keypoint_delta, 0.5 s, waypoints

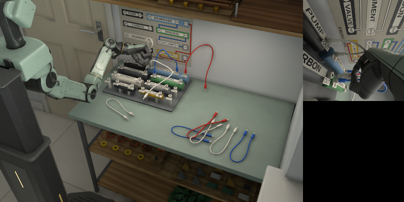R -59 1110 1646, 64 63 -44, 68 -19 71, 0, tips 19 47 131, 25 64 132, 9 54 76, -14 52 67. Base. Camera 1249, -3 65 76, 100 4 0

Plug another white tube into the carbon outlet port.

R500502500495501497502499503t507526482i505476482m500500500r500501500
